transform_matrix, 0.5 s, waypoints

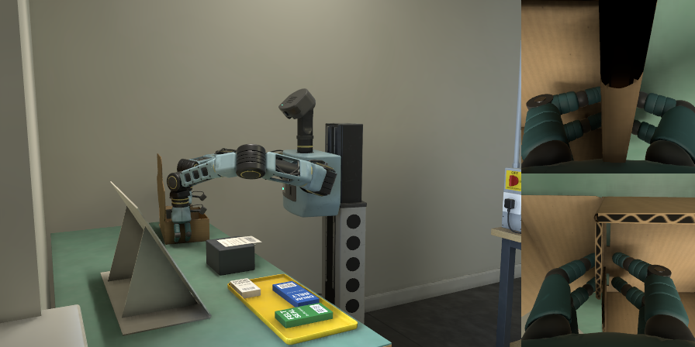R 533 -117 22, 19 1 -98, -9 100 0, 14, tips 17 -17 131, 19 13 130, -19 12 128, -19 -16 129. L 535 106 0, 1 -2 -100, -8 100 -2, 8, tips 19 15 108, 19 -9 108, -19 -9 109, -19 15 108. Base. Camera 590 1737 456, -20 -97 -13, -98 21 -1
right matrix: -0.978 -0.091 0.187 0.533 -0.090 0.996 0.015 -0.117 -0.188 -0.002 -0.982 0.022; gripper: 0.014; thumb: 0.017 -0.017 0.131; index: 0.019 0.013 0.130; middle: -0.019 0.012 0.128; ring: -0.019 -0.016 0.129
left matrix: -0.997 -0.079 0.006 0.535 -0.079 0.997 -0.019 0.106 -0.005 -0.019 -1.000 0.000; gripper: 0.008; thumb: 0.019 0.015 0.108; index: 0.019 -0.009 0.108; middle: -0.019 -0.009 0.109; ring: -0.019 0.015 0.108
base: 0.000 0.000 0.000

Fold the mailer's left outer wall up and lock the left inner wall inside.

right matrix: -0.977 -0.091 0.192 0.535 -0.089 0.996 0.019 -0.117 -0.193 0.002 -0.981 0.020; gripper: 0.112; thumb: 0.018 -0.065 0.131; index: 0.019 0.072 0.129; middle: -0.019 0.066 0.131; ring: -0.019 -0.066 0.130
left matrix: -0.997 -0.073 -0.007 0.535 -0.073 0.997 -0.023 0.106 0.009 -0.022 -1.000 -0.015; gripper: 0.006; index: 0.019 -0.008 0.108; middle: -0.019 -0.009 0.108
